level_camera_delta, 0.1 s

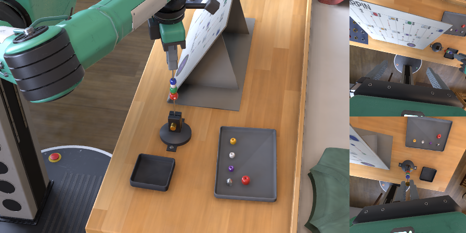R -34 816 1016, 1 100 0, 18 0 -98, 12. L -29 682 1262, 0 100 0, -16 0 -99, 110. Camera 1901, -2 70 72, 100 3 0

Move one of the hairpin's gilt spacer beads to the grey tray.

R508478493500500500496 L500500500500500500500
